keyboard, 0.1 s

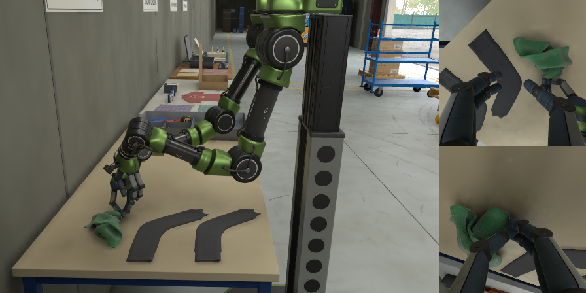R -349 711 1307, -1 95 -30, 83 17 53, 0, tips 0 0 143, 12 0 146, -12 -1 146. L -286 571 1172, 1 100 0, -76 0 65, 36, tips 0 27 145, 12 -26 147, -12 -26 146. Base. Camera 1556, 1 32 95, 100 -2 0

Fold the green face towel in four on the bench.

-
